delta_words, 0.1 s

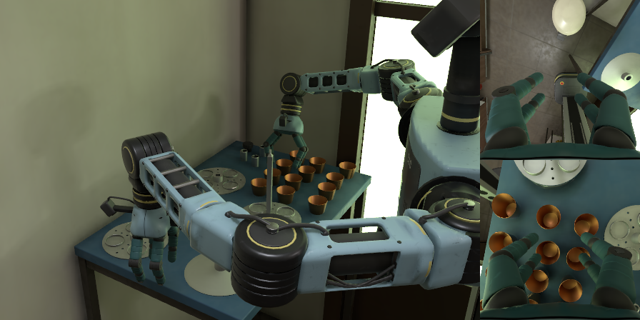R 127 732 1457, -13 91 -40, -95 0 32, 61, tips 19 -39 131, 19 38 131, -19 39 131, -19 -39 131. L -150 623 823, 0 100 0, 19 0 98, 49, tips 19 33 131, 19 -32 131, -19 -32 131, -19 32 131. Base. Camera 825, 0 45 89, 100 0 0

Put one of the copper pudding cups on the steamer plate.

R right 25 down 13 away 67 tipaway 12 cw 11 tipright 6 open 1t500500500i500500500m500500500r500500500 L right 0 tipaway 0t500499500i500500500m500500500r500500500 B500500500
